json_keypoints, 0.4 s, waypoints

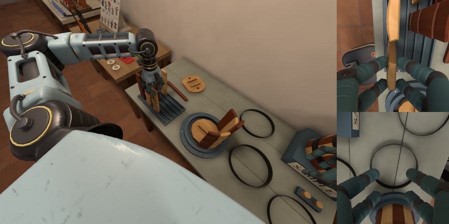R 370 -339 242, 0 0 -100, -99 13 0, 35, tips 19 -26 131, 19 26 131, -19 26 131, -19 -26 131. L 393 293 206, 0 0 -100, 96 -29 0, 10, tips 19 12 131, 19 -14 131, -19 -14 131, -19 12 132. Base. Head 32 59. Camera 110 35 628, 43 27 -86, 52 -85 0
{"right": {"points": [370.1, -338.9, 361.7, 397.1, -342.3, 241.7, 342.4, -334.9, 241.8], "thumb": [18.6, -25.6, 131.1], "index": [18.6, 25.7, 131.1], "middle": [-18.6, 25.8, 131.1], "ring": [-18.6, -25.8, 131.2]}, "left": {"points": [393.9, 293.3, 326.0, 407.6, 289.2, 205.9, 379.2, 297.7, 206.0], "thumb": [18.6, 11.9, 131.3], "index": [18.6, -14.0, 131.4], "middle": [-18.6, -14.1, 131.4], "ring": [-18.6, 11.9, 131.6]}, "base": [0.0, 0.0, 0.000], "head": [0.551, 1.035]}

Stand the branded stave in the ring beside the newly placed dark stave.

{"right": {"points": [370.5, -338.9, 361.7, 397.2, -342.8, 241.5, 342.1, -334.9, 241.9], "thumb": [18.6, -25.8, 131.1], "index": [18.6, 26.1, 131.2], "middle": [-18.6, 26.1, 131.2], "ring": [-18.6, -26.2, 131.2]}, "left": {"points": [393.6, 293.8, 325.0, 402.8, 291.1, 205.0, 383.6, 296.6, 205.0], "thumb": [18.6, -4.0, 123.9], "index": [18.6, 9.4, 120.0], "middle": [-18.6, 8.9, 120.0], "ring": [-18.6, -11.3, 119.1]}, "base": [0.0, 0.1, 0.000]}
